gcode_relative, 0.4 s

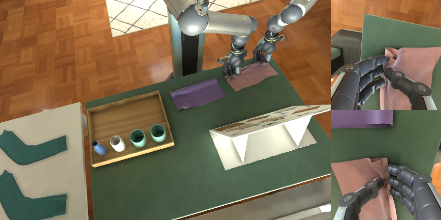R 333 106 18, 8 0 -100, -99 -10 -8, 5, tips 0 -12 145, 23 10 146, 0 11 146, -23 13 146. L 307 279 27, 1 0 -100, 100 9 1, 0, tips 0 6 143, 23 -7 145, 0 -11 146, -23 -7 145. Base. Camera 965 -344 933, -50 5 -87, 26 96 -9

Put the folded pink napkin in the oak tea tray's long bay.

T1 G91 G1 X1.9 Y0.3 Z0.9 A0.0 B0.0 C0.0 S0.0
T1 M100 (thumb) 0.0 3.8 0.1
T1 M100 (index) 0.0 -4.6 0.2
T1 M100 (middle) 0.0 -1.8 0.0
T1 M100 (ring) 0.0 -4.0 0.9
T2 G91 G1 X0.0 Y0.0 Z0.0 A0.0 B0.0 C0.0 S0.5
